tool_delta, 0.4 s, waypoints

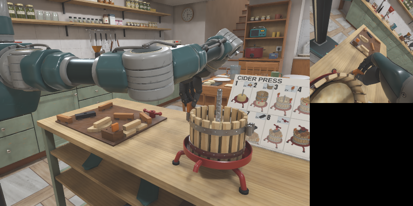R 119 201 679, 0 100 1, -81 -1 58, 8, tips 15 35 125, 21 58 125, 4 57 126, -12 51 122, -28 53 109. Base. Camera 414, -1 28 96, 100 3 0

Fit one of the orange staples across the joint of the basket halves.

R500500502500500500506t500497500i500503500m500503500r500503500l500503500 B500500500
